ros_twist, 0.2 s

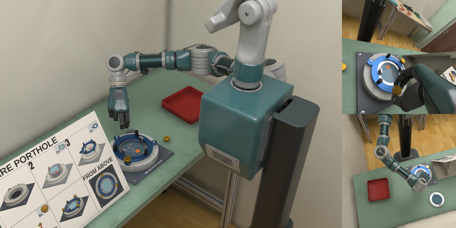R 550 -59 103, 1 0 -100, -73 68 -1, 18, tips 15 29 124, 24 63 125, 6 62 125, -10 43 56, -22 42 50. Base. Camera -366 870 1112, 48 -64 -60, -78 -62 3

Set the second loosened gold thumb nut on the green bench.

twist: {linear: {x: -0.027, y: -0.094, z: 0.004}, angular: {x: 0.03, y: 0.00, z: -1.41}}
gripper: {position: 0.003}
thumb: {thumb_x: 0.000, thumb_y: 0.000, thumb_z: 0.000}
index: {index_x: 0.000, index_y: 0.000, index_z: 0.000}
middle: {middle_x: 0.000, middle_y: 0.000, middle_z: 0.000}
ring: {ring_x: 0.000, ring_y: 0.000, ring_z: 0.000}
little: {little_x: 0.000, little_y: 0.000, little_z: 0.000}
cmd_vel: {linear: {x: 0.000, y: 0.000}, angular: {z: 0.00}}
